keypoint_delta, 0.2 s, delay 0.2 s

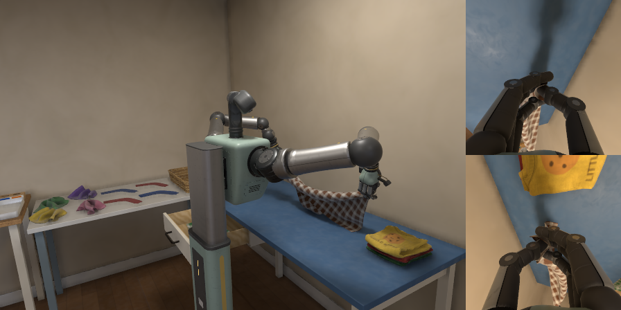R 598 486 1310, 18 92 34, -85 32 -42, 0, tips 0 -2 141, 23 -3 141, 0 14 148, -23 2 143. L 292 484 1819, 38 92 0, 77 -32 55, 0, tips 0 -2 140, 23 6 141, 0 -13 149, -23 4 142. Base. Camera 1559, -1 21 98, 100 5 0

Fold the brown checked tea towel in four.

R473527486487507491486504490t500513492i500500500m500482493r500497499 L475527485484508491483505491t500488493i500500500m500520492r500502499 B500500500
